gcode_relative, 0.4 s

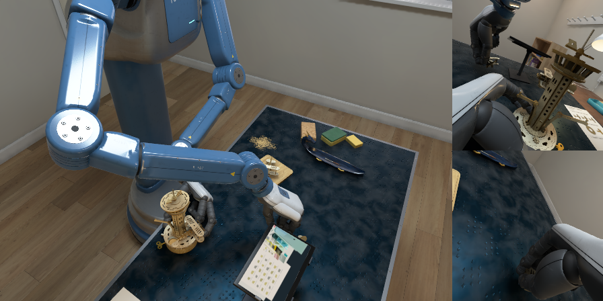R 727 -327 52, 1 -20 -98, 82 56 -11, 0, tips 21 57 176, 34 73 179, 8 76 177, -14 58 82, -30 59 74. L 461 -470 40, 14 -86 -49, -99 -11 -9, 86, tips 22 -4 177, 34 -95 178, 9 -127 178, -14 -61 80, -31 -59 73. Camera 895 -916 932, -38 63 -67, 86 51 -1

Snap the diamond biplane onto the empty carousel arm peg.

T1 G91 G1 X-4.7 Y5.9 Z25.4
T1 M100 (thumb) -0.1 2.7 -1.8
T1 M100 (index) -1.0 -1.4 -1.1
T1 M100 (middle) 0.0 -1.0 -0.2
T1 M100 (ring) 0.4 1.7 -1.5
T1 M100 (little) -0.4 0.7 -1.0
T2 G91 G1 X0.0 Y0.0 Z0.0 A0.0 B0.0 C0.0 S71.2
